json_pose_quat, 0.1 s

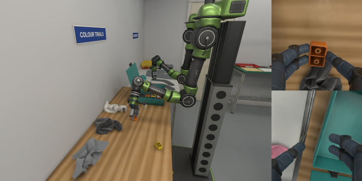R 406 -440 1002, 0 -1 -100, -35 94 -1, 42, tips 0 -30 145, 12 30 147, -12 29 147. L 459 332 960, 1 0 -100, 10 99 0, 25, tips 0 22 145, 12 -19 147, -12 -20 146. Base. Camera 270 1124 1494, 20 -90 -38, -98 -21 0
{"right": {"position": [0.406, -0.440, 1.002], "rotation": [0.002, 0.179, -0.984, 0.003], "gripper": 0.042, "thumb": [0.000, -0.030, 0.145], "index": [0.012, 0.030, 0.147], "middle": [-0.012, 0.029, 0.147]}, "left": {"position": [0.459, 0.332, 0.960], "rotation": [0.003, 0.051, 0.999, 0.002], "gripper": 0.025, "thumb": [0.000, 0.022, 0.145], "index": [0.012, -0.019, 0.147], "middle": [-0.012, -0.020, 0.146]}, "base": [0.000, 0.000, 0.000]}

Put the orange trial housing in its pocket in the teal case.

{"right": {"thumb": [0.000, -0.029, 0.145], "middle": [-0.012, 0.029, 0.146]}, "left": {"position": [0.453, 0.276, 0.967], "rotation": [0.000, 0.150, 0.989, -0.003], "gripper": 0.010, "thumb": [0.000, 0.009, 0.141], "index": [0.012, -0.009, 0.143], "middle": [-0.012, -0.011, 0.144]}}
